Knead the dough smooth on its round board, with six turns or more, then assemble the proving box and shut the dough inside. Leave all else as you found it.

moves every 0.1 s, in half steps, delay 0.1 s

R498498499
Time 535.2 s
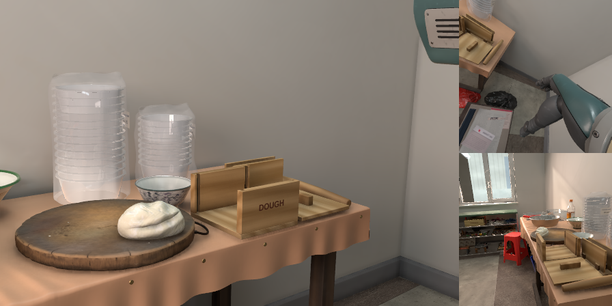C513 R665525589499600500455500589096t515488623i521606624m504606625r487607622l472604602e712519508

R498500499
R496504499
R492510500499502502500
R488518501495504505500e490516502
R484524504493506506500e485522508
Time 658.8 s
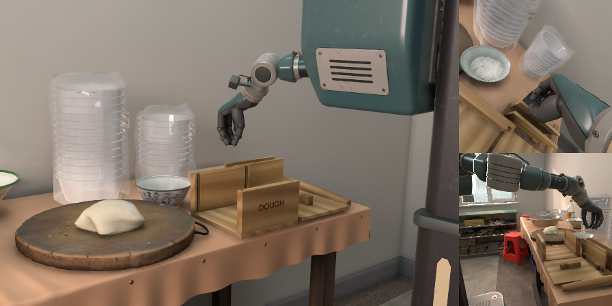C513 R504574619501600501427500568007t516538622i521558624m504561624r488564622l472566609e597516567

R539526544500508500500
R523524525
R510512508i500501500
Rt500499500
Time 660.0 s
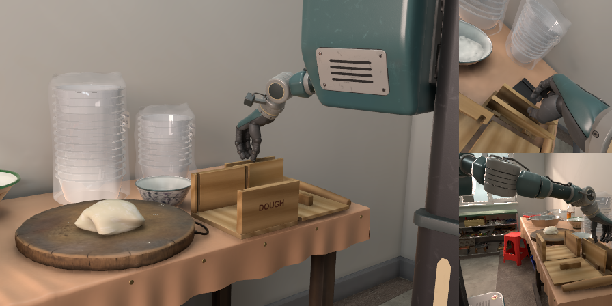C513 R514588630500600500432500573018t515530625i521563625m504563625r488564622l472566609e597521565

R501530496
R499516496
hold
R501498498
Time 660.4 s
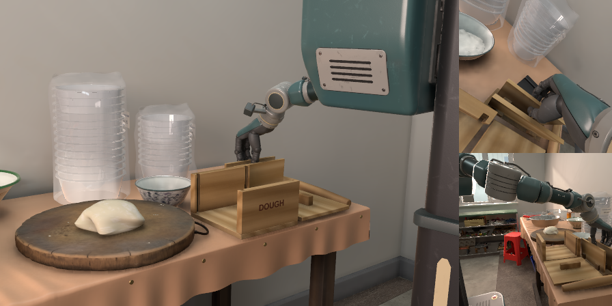C513 R514592630500600500432500573018t515530625i521563625m504563625r488564622l472566609e596523565

Rt500504500i500497500m500497500r500497500l501497500
Rt500506500i500495500m500495500r500495500l501494500
Ri500495500m500495500r500495500
Rt500506500i500494500m500495500r500495500l500495500
Rt500505500i500494500m500495500r500495500l500495500
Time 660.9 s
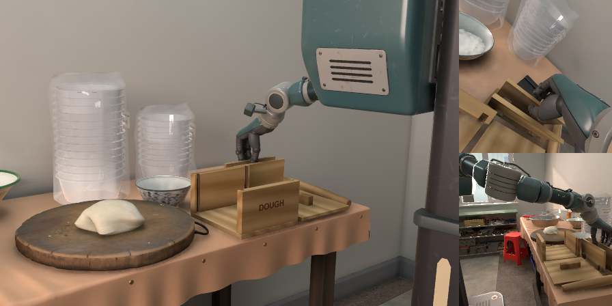C513 R514593630500600500432500573008t515536625i521558626m504558625r488559622l473560609e596523565

Rt500503500i500496500m500495500r500495500l500495500
Rt500500499i500500499m500497500r500494500l500495500
Rt500507497i500496498m500499499r500494500l500495500
Rt501512496i500494498
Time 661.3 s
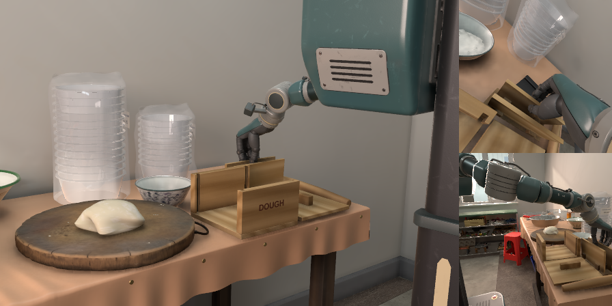C513 R514592630500600500432500573006t515535625i521556626m504555626r488554622l472554609e596523565

Rt501513497r500498499
Rt501512497m500499499r500497499
hold
Rr501497498
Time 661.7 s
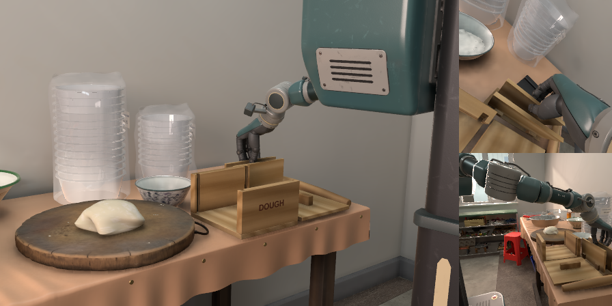C513 R514592630500600500432500573004t515537625i522556626m504556625r487553623l472552610e596523565

Rr501496498
hold
R501496498
R500486498
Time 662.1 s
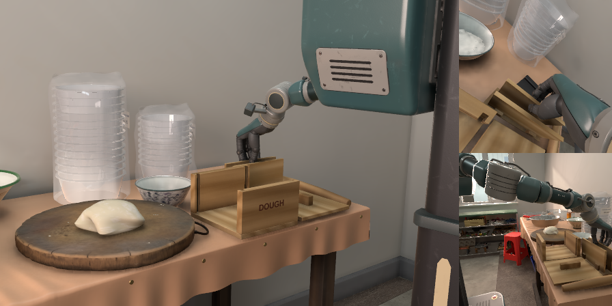C513 R514592630500600500431500573004t515537625i522556626m504555625r487553622l472552610e596523565

R499470496
R499446496
R499424496e514468509
R500406498e513460511
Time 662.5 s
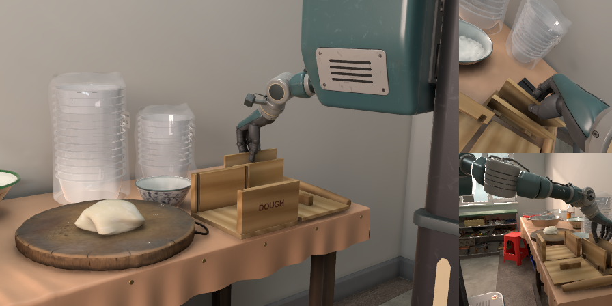C513 R514584630500600500432500573004t516537625i522556626m504555625r487552622l472552609e598520565

R499396494
R497400486500494500500
R494414475500484500500
R489446462500474500500
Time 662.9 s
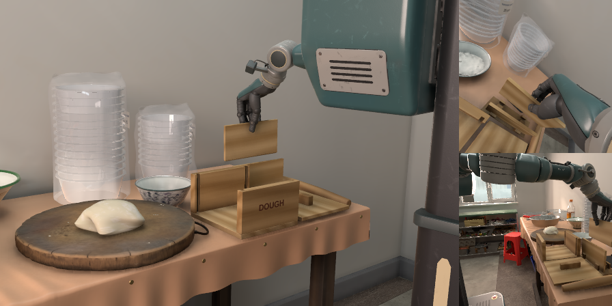C513 R514564629500600500429500571004t516537625i522556626m504555625r487552622l472551609e602512567

R486478452500466500500t499511496
R485496446498464500500
R485500446498464500500
R485500446500462500500
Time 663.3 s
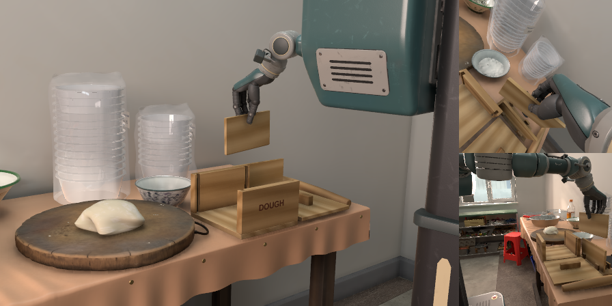C513 R511559619500600500414500551004t516537625i522556626m504555625r487552622l472551609e605510567

R485500446500462500500
R485500446500464500500
R485500446500464500500
R485500446500462500500
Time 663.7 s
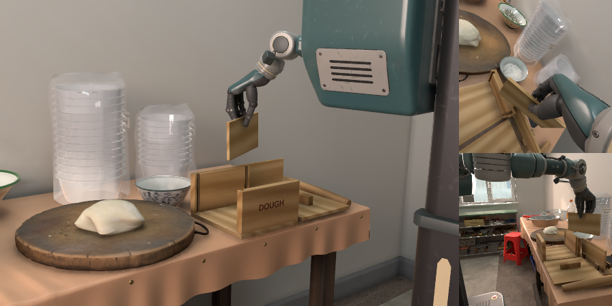C513 R508559606500600501402500522004t516537625i522556626m504555625r487552622l472551609e606511566

R485500444498462500500
R487500446498464500500
R487498446500464500500e492502502
R485498446500464500500i499493498m500500501e488502503
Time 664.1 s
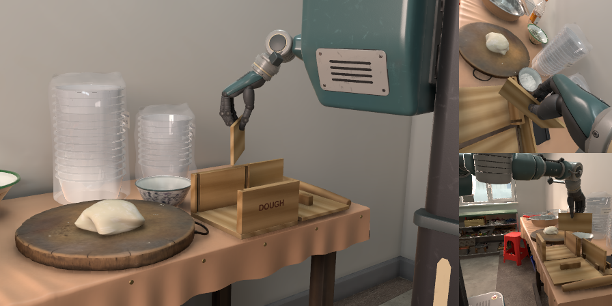C513 R505560596500600500400500497004t516537625i522556626m504555625r487552622l472551609e605512566

R485500446500464500500e482506504
R485500444500462498500e482510502
R485500446500462498500t499510497i499492497m500498499e478508503
R485500446500464500500
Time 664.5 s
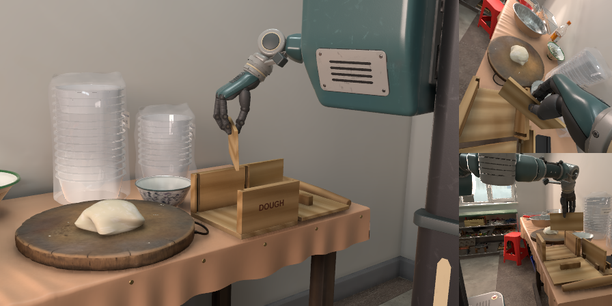C513 R502560583500600501406501465004t516537625i521557626m504555626r487552622l472551609e601513567

R485500446498464500500
R487500446498464500500
R485500446500462500500
R485502444500462500500
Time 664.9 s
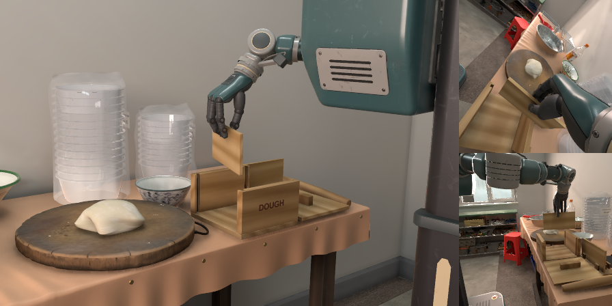C513 R499560573500600500417500444004t515537625i521556626m504555625r487551622l472551609e597515567

R485504446500466500500
R490510457500476500500
R493516471500488500500
R498512484500496498500
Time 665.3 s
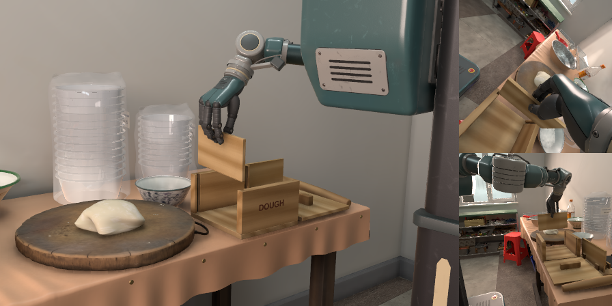C513 R497562563500600500432500427004t515537625i521556626m504555625r487551622l472551609e592517568

R501504494
R500500498500500500500
hold
hold
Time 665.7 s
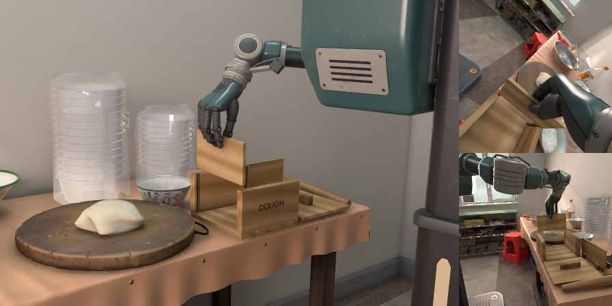C513 R496563562500600500432500426004t515537625i521556626m504555625r487551622l472551609e591518567

hold
R501500498
R500502500498500500500
R500506502496498501500t498510497i500493498m500500499r501497498
R499506502494498501500
R498506500
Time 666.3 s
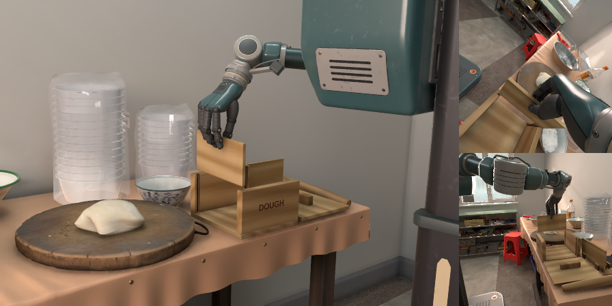C513 R496565563500600498433498426004t515537625i521556626m504555625r488551622l472551609e590519567

R500508498m500499500r500498499
R499508496
R500508498
R501508498
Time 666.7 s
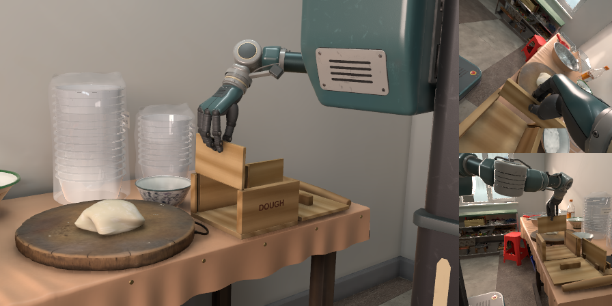C513 R496566563499600497433497426004t515536625i521556626m504555625r487551621l472551609e590520567

R501508498
R500508498
R500498498
hold
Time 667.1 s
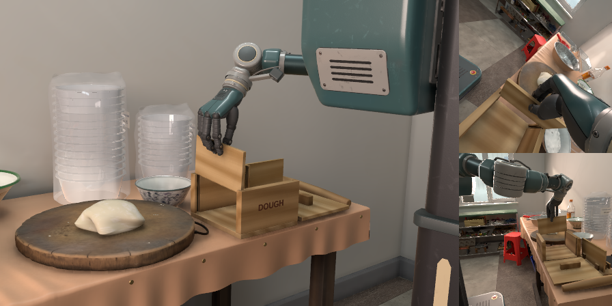C513 R496568563499600497433497426004t515537625i521556626m504555625r487551621l472551609e590521567

hold
hold
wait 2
R500484498
R500474498
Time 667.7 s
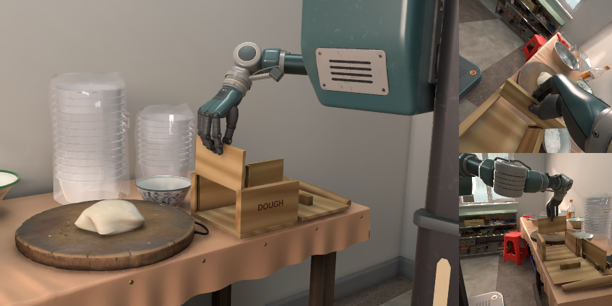C513 R496567563499600497433497426004t515536625i521556626m504555625r487551621l472551609e590520567

R501478496
hold
R500496498
hold
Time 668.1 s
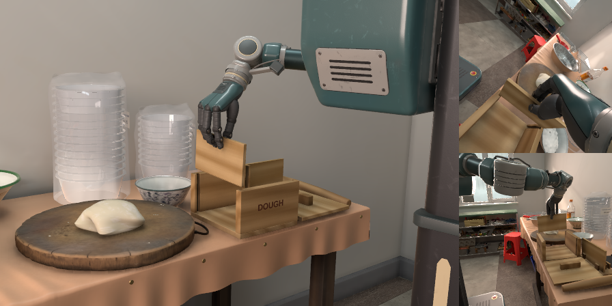C513 R496564563500600497433497426004t515536625i521556626m504555625r487551621l472551609e590519567

hold
R498502499498500499500m501498499r501499499
R498504499
R496506501497502497500
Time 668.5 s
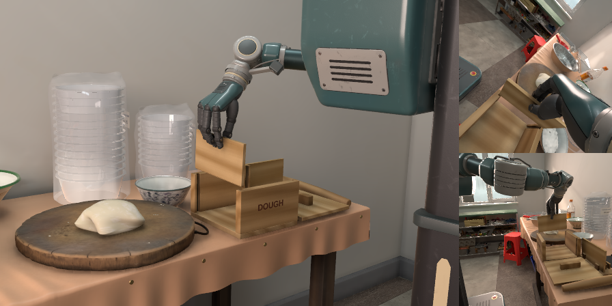C513 R496564563500600496433497426004t515536625i521556626m504555625r488552622l472551609e589520567

R498508500497504497500
R498508499t499510497r500499500
R500510498
R501510498
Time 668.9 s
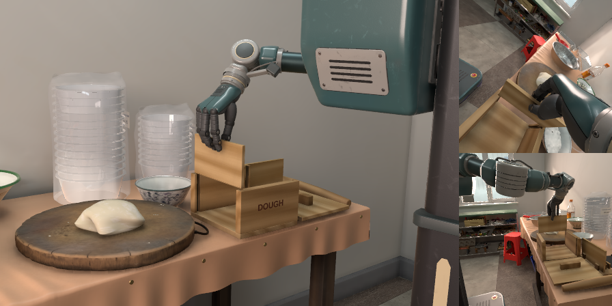C513 R495566564502600494432497427004t515536625i521556626m505555625r488553622l472551609e588520567

R501510498
R500510498
R499508496500500498500
hold
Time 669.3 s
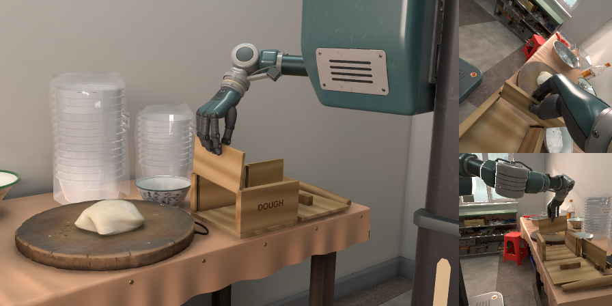C513 R496568564501600494432497427004t515536625i521556626m505555625r488553622l472551609e588521567

Rt500510497r500498499
hold
hold
R500486498
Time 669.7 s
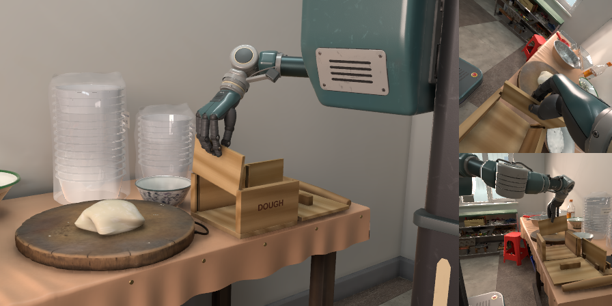C513 R495569564502600494431497427004t515536625i521556626m505555625r488552622l472551609e588521567

R500474498
R501468498
R501470496
R500478498
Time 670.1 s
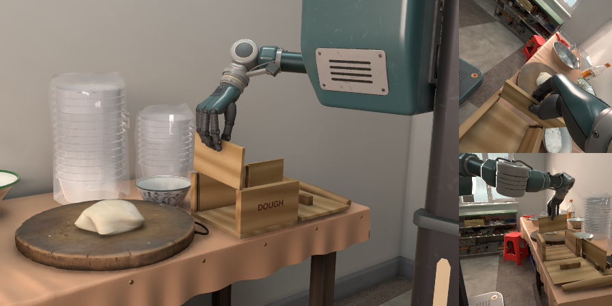C513 R496565564502600494432497427004t515536625i521556626m505555625r488552622l472551609e588520567

hold
hold
Rt501511497
R501500496
R499502496
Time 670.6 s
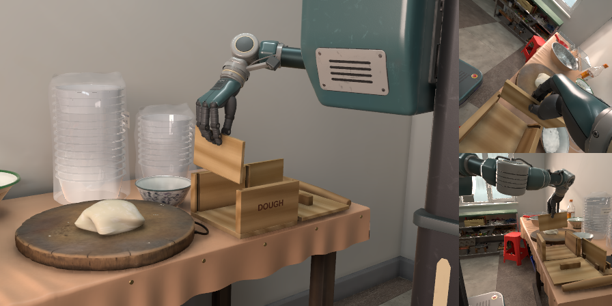C513 R496562564502600494431497427004t515536625i521556626m505555625r488552622l472551609e588519567

R500504498498502499500
R500506498497502497500
R501508496497502497500
R501508496497502497500
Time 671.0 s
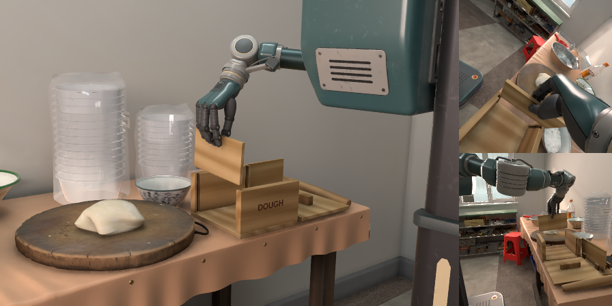C513 R496563564504600492431497428004t515537625i521556626m505555625r488552622l472551609e587520567

R501508498495502497500
R500508498497502497500
R500508498
R500508498
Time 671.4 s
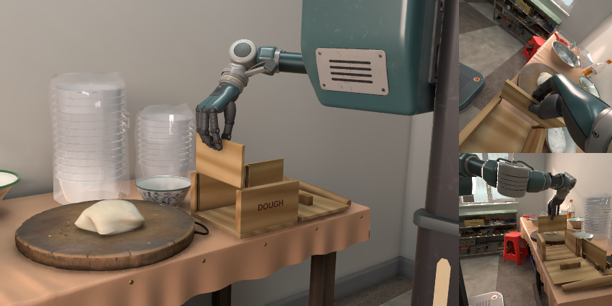C513 R496565564506599489430497429004t515537625i521556626m505555625r488552622l472551609e587521567

R501508498500500500500
R501508498
R499508496
R499506496
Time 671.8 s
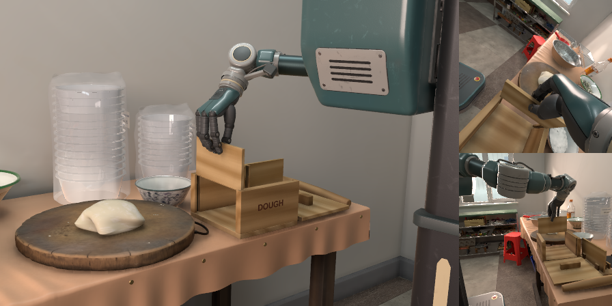C513 R496568564506599489430497429004t515537625i521556626m505555625r488552622l472551609e586521567

R500504498
R501502498
hold
hold
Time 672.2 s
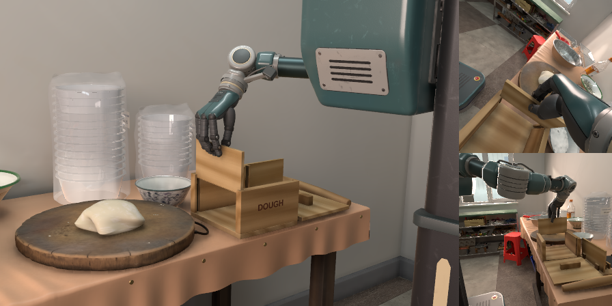C513 R496569564506599489430497429004t515537625i521556626m505555625r488552622l472551609e586522566

hold
R500514498
R500530498t502511497i500493497r500499500
R501546496
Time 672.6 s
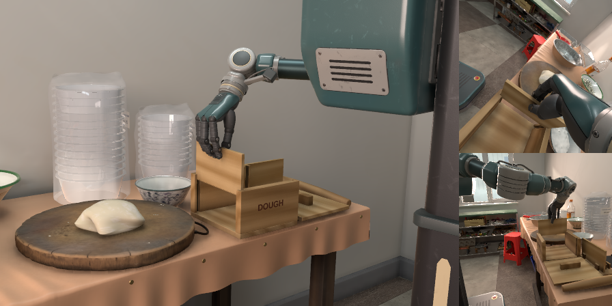C513 R496571564506599489430497429004t515537625i521556626m505555625r488552622l472551609e586522566

R501552496e495514495
R501556498
R501552498
R501544496
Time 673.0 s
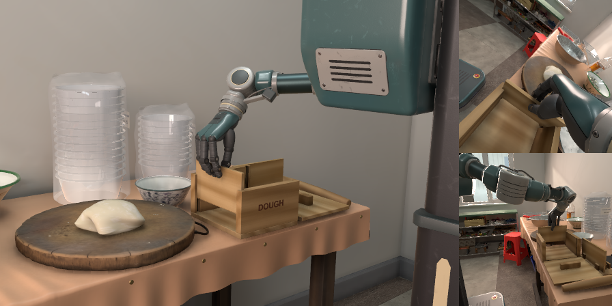C513 R496583564506599489430497429004t516537625i522556626m505555625r487553622l472551609e585526565

R499534496
R500524498
R501518498
R501510498
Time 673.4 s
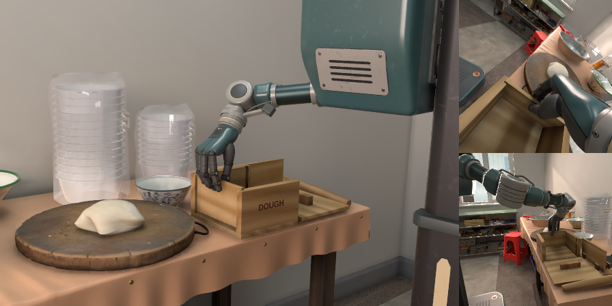C513 R496590564506599489430497429004t516537625i522556626m505555625r487553622l472551609e584529563

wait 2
Rt500505499i499496499m500499500
Rt500499500i500499500m500499500r500499500
Ri500501500m500501500r500501500l500501500
Rt500499500i500502500m500502500r500502500l500502500
Rt500498500i500503500m500503500r500503500l500503500
Rt500497500i500503500m500503500r500504500l500504500
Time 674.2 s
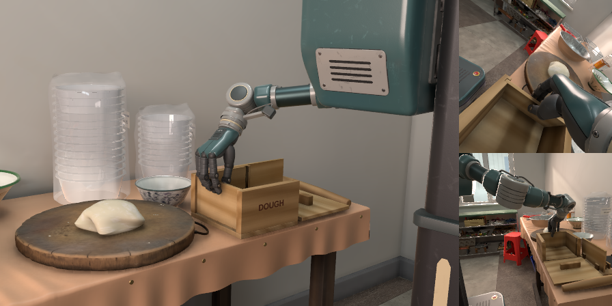C513 R496591564506599489430497429008t516535625i522558626m505556625r487554622l472553609e584530563

Rt500492499i500507499m500509500r500511500l500510500
Rt500494499m500507500r500511500l500513500
Rm500506500
Rt499499500l500506500
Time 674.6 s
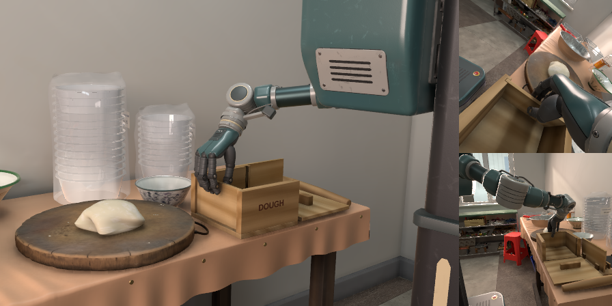C513 R496591564506599489430497429021t516528625i522564625m505564625r487565622l472564610e584530563

hold
Rr500500499
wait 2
R500470498
R500442500500502500500t500502499i499498500m500498500r500498500l500498500
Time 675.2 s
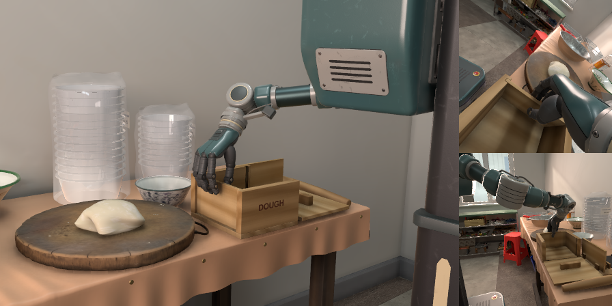C513 R496591564506599489430497429023t515528625i522565625m504565625r487566621l472567609e584530563

R507434513502514500500t501507499m500499500
R513442528502526500500t500502500i500499500m500499500r500499500
R517460539502532500500t500506499i500498500m500499500r500499500
R520484542504536499500t500498500i500499500e538478503
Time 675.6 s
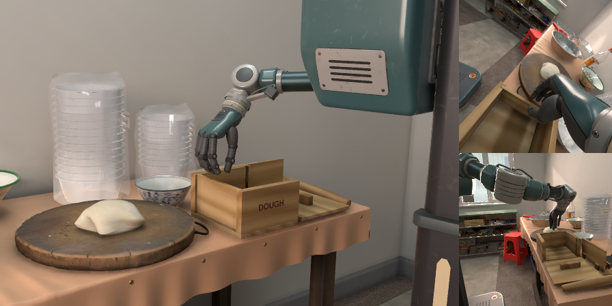C513 R497578567505599490423497436017t515532624i521564625m505564625r487564621l472566609e589525565

R520494542504538499500t500498500
R518494543504538499500i500501500
R518496543504538499500
R518496543504538499500
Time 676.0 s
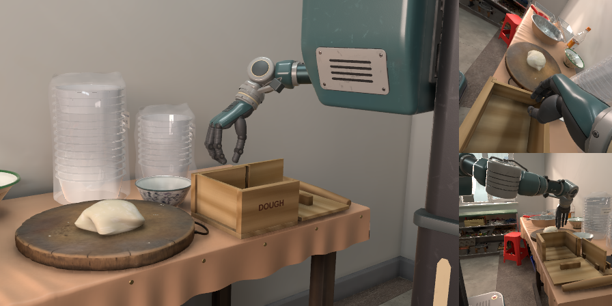C513 R501576578503600491407499464018t515531624i521563625m505563625r487564621l472566609e599520565

R521496544504538499500
R520494542504538499500
R520494542504538499500
R518496543504538499500
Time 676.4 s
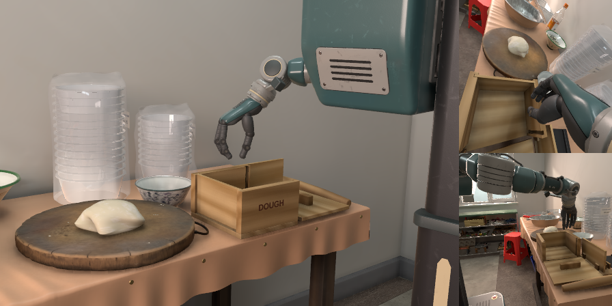C513 R506575589501600492400501492019t515530624i521564625m505563625r487564621l472566609e605517565

R518496543504538499500
R518494543504538499500
R518494543504538499500
R520494542506538499500
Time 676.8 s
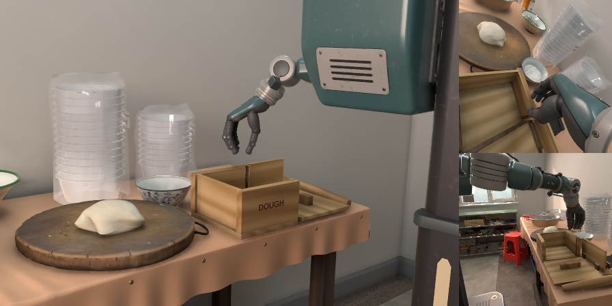C513 R509575598500600494402501517019t515530624i521564625m505563625r487564621l472566609e608516564

R520494542506538499500
R518496541504538499500
R518496543504538501500e502492501
R519496545504538501500
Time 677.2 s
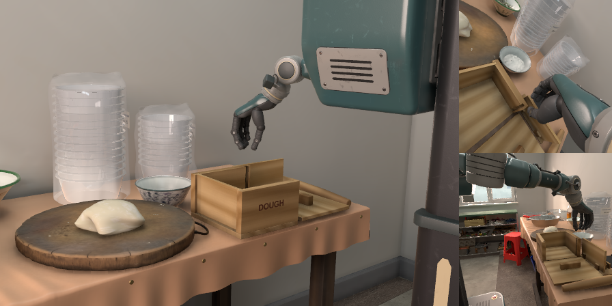C513 R513574608500600496411501545019t515530624i521564625m505563625r487564621l472566609e610514564

R522504550504538499500
R523512552503536497500
R521522546504526499500
R517528535502514500500
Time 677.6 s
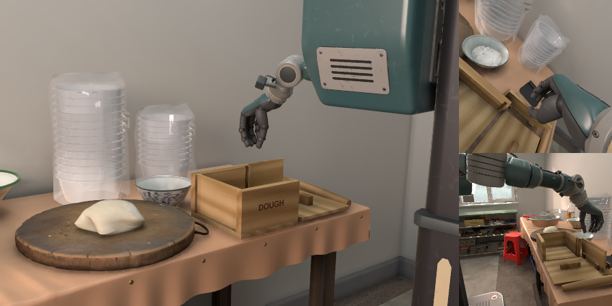C513 R518576621500600499429500570019t515530624i521564625m505563625r487564621l472566609e608515564

R510520518502506500500
hold
hold
hold
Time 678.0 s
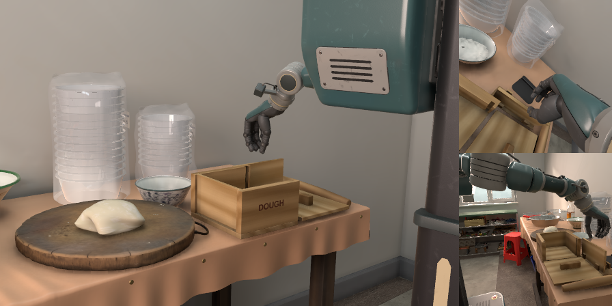C513 R520580625500600500432500573019t515530624i521564625m505563625r487564621l472566609e607516564

hold
hold
R499520494
R500542490
R500546490
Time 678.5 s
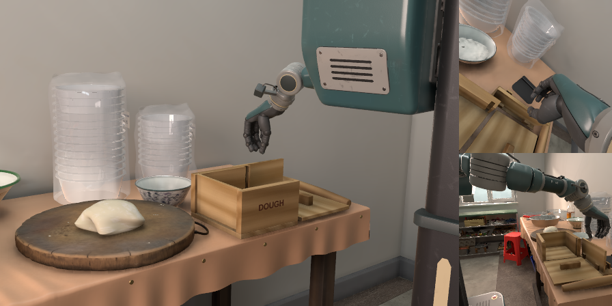C513 R520581625500600500432500573019t515530624i521564625m505563625r487564621l472566609e607516564

R500538492
R501532496
R501528496
R500516498
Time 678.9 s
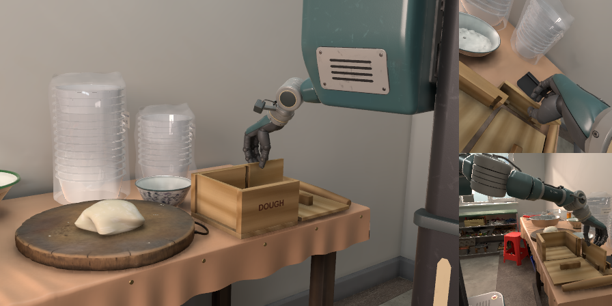C513 R520590623500600500432500573019t515530624i521564625m505563625r487564621l472566609e606520563

hold
hold
Rt500502500i500498500m499498500r500498500l500496500
Rt500504500i500496500m499496500r500496500l500494500
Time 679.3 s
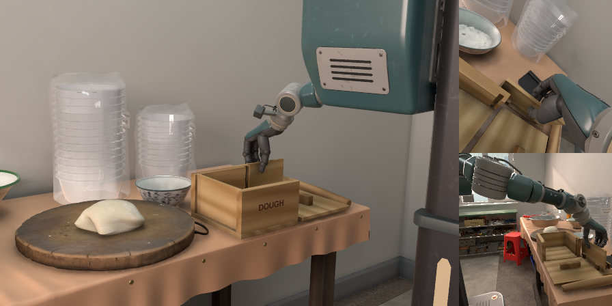C513 R519593624500600500432500573018t515531624i521563625m504563625r487564621l472565609e605521563

Rt500504500i500496500m500496500r500496500l500494500
Rt500504500i500495500m500495500r500496500l500494500
Rt500504500i500495500m500495500r500496500l500494500
Rt500504500i500495500m500495500r500496500l500494500
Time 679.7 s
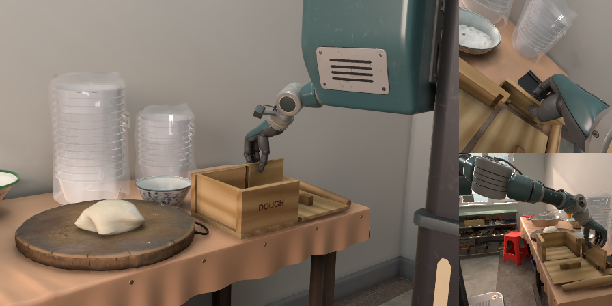C513 R519593624500600500432500573008t515535624i521558625m504557625r487558621l472557610e605521563

Rt500504500i500495500m500495500r500496500
Rt500499500i500500499m500497500r500496500
Rt500505498i500498499m500500499r500494500
Rt501510496i500496498m500499498
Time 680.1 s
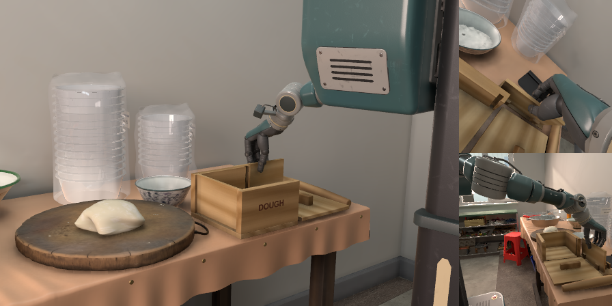C513 R519593624500600500432499573006t515535625i521556625m504554626r487554621l472553610e605521563

Rm500499499r500497500
hold
Rt500508498
Rr501497499
